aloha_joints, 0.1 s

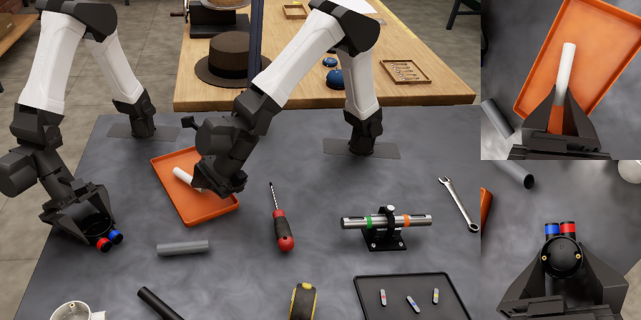R joints -15 18 120 34 61 105, 429 -274 18, 24 44 -86, 88 -47 1, 64. L joints 52 22 108 27 77 106, 272 -100 27, 6 -43 -90, -77 55 -31, 19. Camera 908 77 636, -76 -9 -64, -12 99 0
[0.908, 0.392, 1.888, 0.467, 1.347, 1.851, 0.25, -0.260, 0.308, 2.091, 0.602, 1.062, 1.837, 0.85]

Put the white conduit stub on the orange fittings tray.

[0.908, 0.394, 1.887, 0.468, 1.346, 1.851, 0.53, -0.259, 0.308, 2.090, 0.604, 1.065, 1.838, 1.00]
